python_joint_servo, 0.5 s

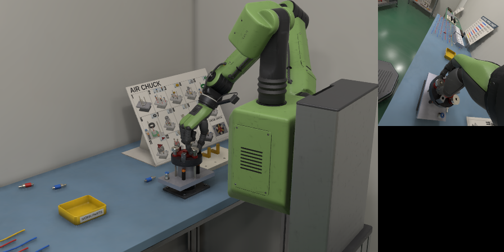R joints -29 137 119 27 87, 425 -221 149, -1 0 -100, 35 94 0, 9, tips 11 30 124, 18 64 126, 7 45 69, -10 42 61. Torso joints 647. Base. Camera -526 1095 778, 56 -76 -32, -80 -59 0
arm.servo_j([-0.504, 2.389, 2.082, 0.465, 1.521])
arm.gripper.move(0.009)
arm.move_thumb(0.011, 0.030, 0.124)
arm.move_index(0.018, 0.064, 0.126)
arm.move_middle(0.007, 0.045, 0.069)
arm.move_ring(-0.010, 0.042, 0.061)
torso.move(0.647)
base.move(0.000, 0.000, 0.000)

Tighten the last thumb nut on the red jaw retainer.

arm.gripper.move(0.017)
arm.move_thumb(0.012, 0.025, 0.124)
arm.move_index(0.017, 0.069, 0.126)
